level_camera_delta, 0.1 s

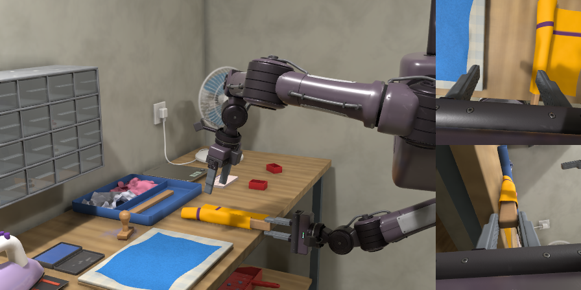R 141 567 1328, -89 0 45, 5 -99 10, 27. L -8 434 1309, -23 97 11, 44 0 90, 81. Base. Camera 1405, 0 24 97, 100 1 0

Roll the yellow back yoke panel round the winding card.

R501500502485500508494 L500500500 B500500500
